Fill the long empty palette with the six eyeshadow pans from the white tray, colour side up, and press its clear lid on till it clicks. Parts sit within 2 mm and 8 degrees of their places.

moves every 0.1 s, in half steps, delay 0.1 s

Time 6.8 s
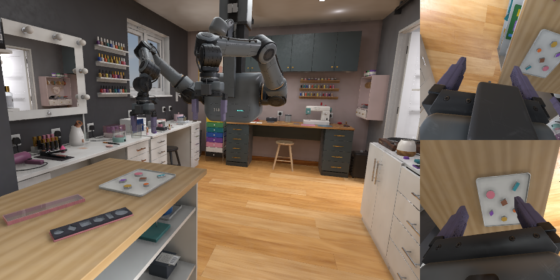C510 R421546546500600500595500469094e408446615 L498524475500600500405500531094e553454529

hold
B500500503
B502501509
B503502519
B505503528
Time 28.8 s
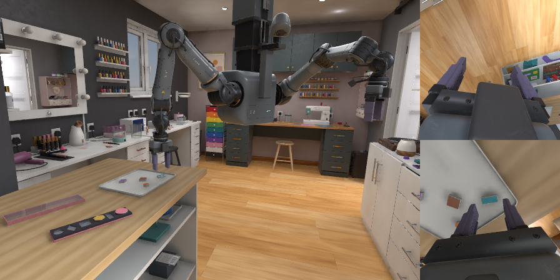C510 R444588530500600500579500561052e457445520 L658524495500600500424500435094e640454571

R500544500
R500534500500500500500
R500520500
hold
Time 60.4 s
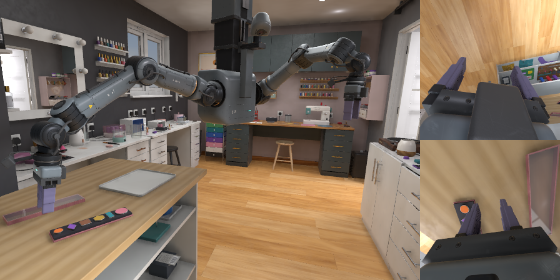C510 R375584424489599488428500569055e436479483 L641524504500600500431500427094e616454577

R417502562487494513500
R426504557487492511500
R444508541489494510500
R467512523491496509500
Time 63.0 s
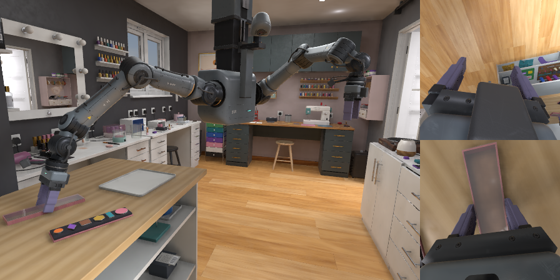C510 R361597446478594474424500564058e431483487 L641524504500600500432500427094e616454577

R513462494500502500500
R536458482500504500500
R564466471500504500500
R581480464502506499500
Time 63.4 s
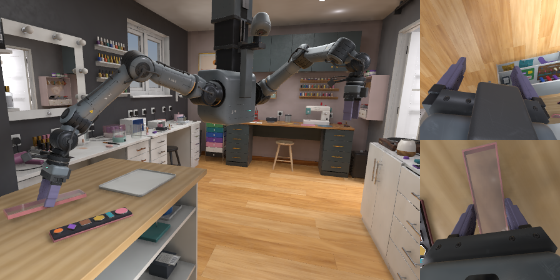C510 R367590444477594474425500566058e435472487 L641524504500600500431500427094e616454577

R588492461502506499500
R588498461500504500500e536470487
R590498460500506500500
R590500460500506500500
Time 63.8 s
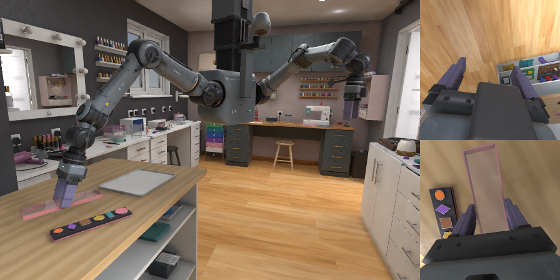C510 R386588435476594475427500569058e443464485 L641524504500600500432500427094e615454577

R588502461500504500500
R581506464500504500500
R572510469502506499500
R551516477500506500500
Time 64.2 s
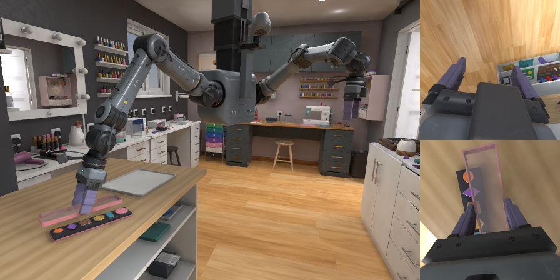C510 R405589427475594476430500572058e447463482 L642524504500600500432500427094e615454577

R527520487500504500500
R512514496
hold
hold
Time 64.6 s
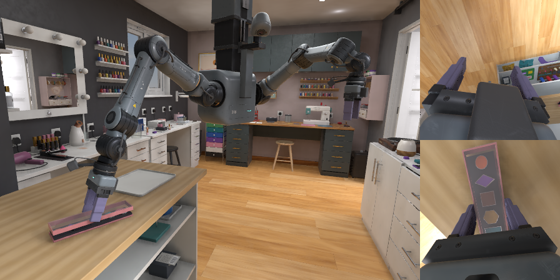C510 R410592425475594477432500574058e447465481 L641524504500600500432500427094e615454577

hold
R498500501492500497500
R499500503486500494500
R497502504487500495500
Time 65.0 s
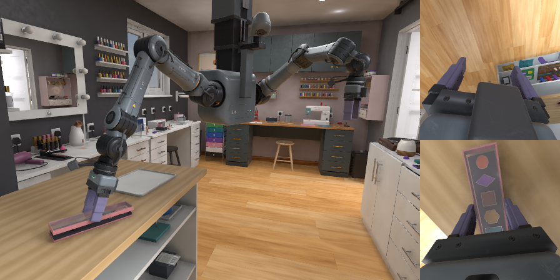C510 R410592425477593472432505573058e446464482 L641524504500600500432500427094e616454577

R498504501492500497500
R500506500496500497500
R500506500
R496504497
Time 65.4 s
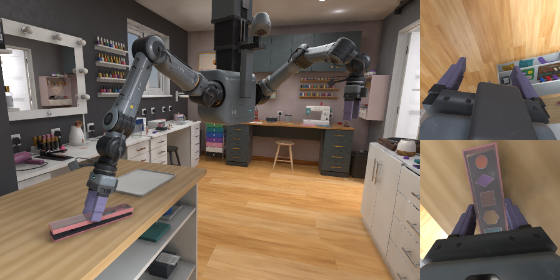C510 R410593425479592468432509573058e444465483 L641524504500600500432500427094e616454577

R496502496
R496502497502500499500
R498504496503500496500
R499502494
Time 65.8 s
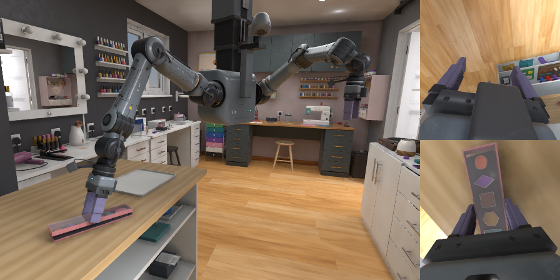C510 R410594425480593470432509573058e444466483 L642524504500600500432500427094e616454577

R501500493500500500500
R504500494504500503500
R503502496504500504500
R503502496504500504500
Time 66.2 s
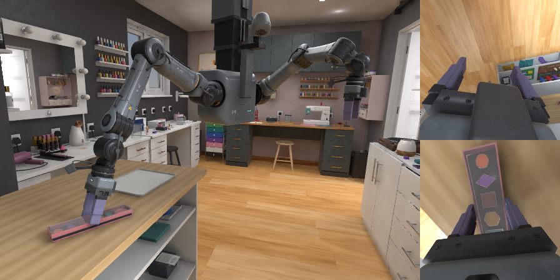C510 R410594423479594472432507573058e444467482 L641524504500600500432500427094e615454577

R503504496507500505500
R503504496504500504500
R502504499504500503500
hold
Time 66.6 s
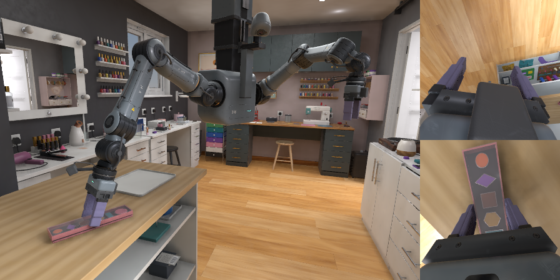C510 R410595423475594476432501573058e445468481 L641524504500600500432500427094e615454577

R500500500501500502500
hold
hold
R500506500
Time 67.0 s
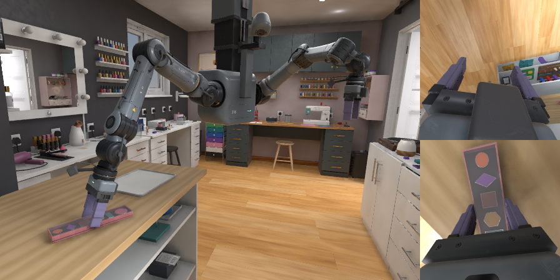C510 R410595423475594476432500573058e446468480 L641524504500600500432500427094e615454577

R503512501
R504516503
R504520503
R504524504
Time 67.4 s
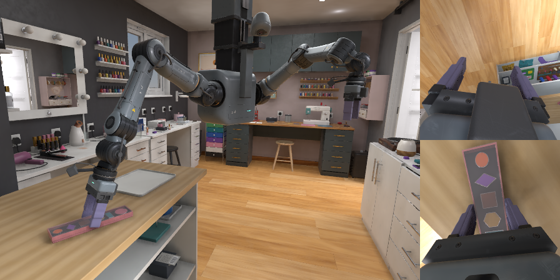C510 R410596423475594477432500573058e445468480 L641524504500600500431500427094e616454577

R504524503
hold
hold
R503512501
R502502499
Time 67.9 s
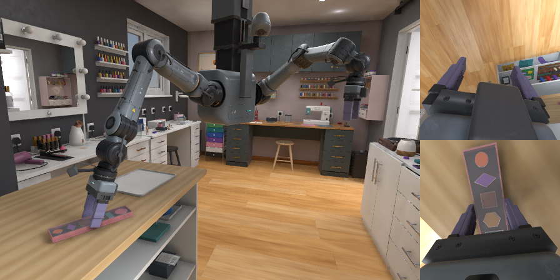C510 R410596423475594476432500573058e445468480 L641524504500600500431500427094e616454577

R502494499
R502488499e508490498
R499488498
hold
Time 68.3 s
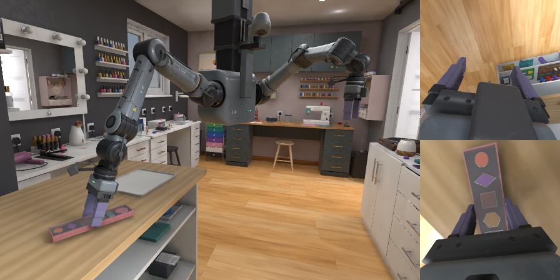C510 R411595423475594477432500573058e446467480 L642524504500600500432500427094e616454577

hold
hold
R499502498
R499506498
R500506500
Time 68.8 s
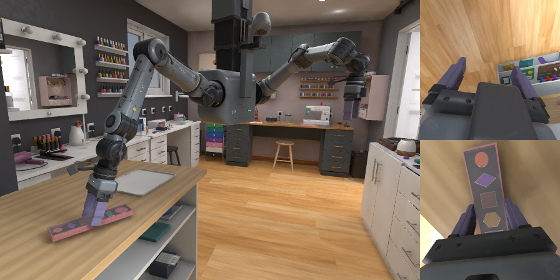C510 R411595423475594477432500573058e446468480 L642524504500600500432500427094e616454577

R500502500500500500513
hold
R500500500
hold
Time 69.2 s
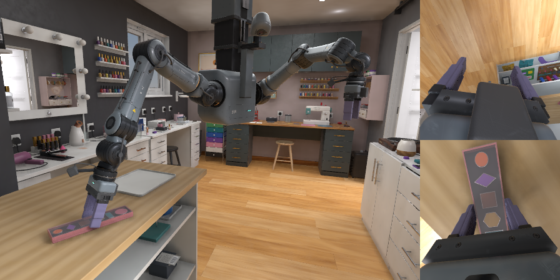C510 R411596423475594476432500573058e446468480 L642524504500600500432500427094e616454577

hold
hold
R500498500
R500480500
R501460502502500499513
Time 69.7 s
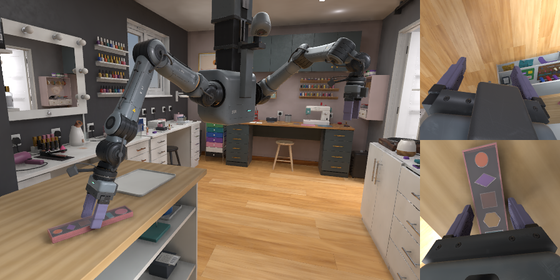C510 R411595423475594477432500573071e446467480 L641524504500600500432500427094e616454577

R506438508509500491500
R513426518517500480500
R522424531520500477500
R530430543522500478500
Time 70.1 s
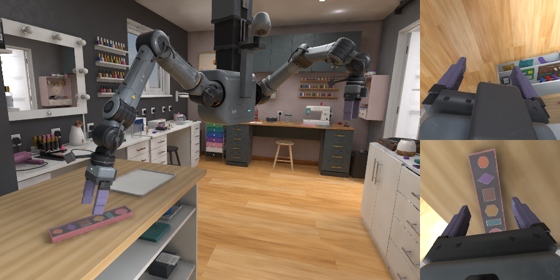C510 R413581426484597484432500573084e449456486 L641524504500600500432500427094e616454577

R530446543522500478500
R523462533521500479500
R514480520513500485500
hold
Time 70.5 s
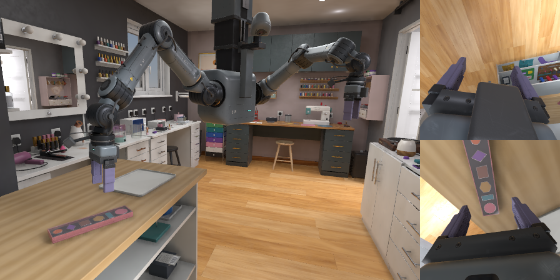C510 R418570434499600499432500573084e449450490 L641524504500600500432500427094e616454577

R500500500502500499500
hold
hold
R501502502
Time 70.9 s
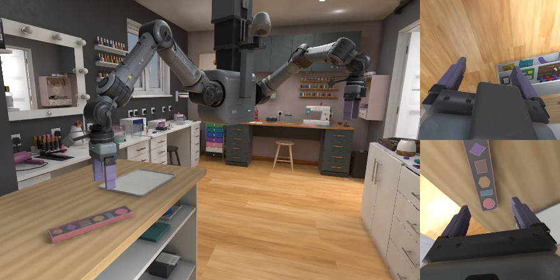C510 R418570434500600500432500573084e449451490 L641524504500600500432500427094e616454577

hold
hold
hold
hold
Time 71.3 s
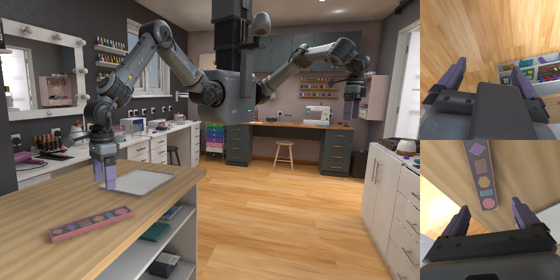C510 R419570434500600500432500573084e449451490 L641524504500600500432500427094e616454577

hold
hold
hold
hold
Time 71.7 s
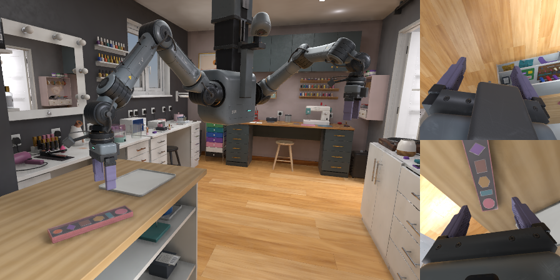C510 R419570434500600500432500573084e449451490 L641524504500600500432500427094e616454577

hold
hold
hold
hold
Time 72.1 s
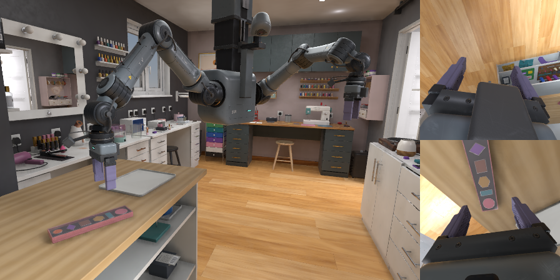C510 R419570434500600500432500573084e449451490 L641524504500600500432500427094e616454577

done
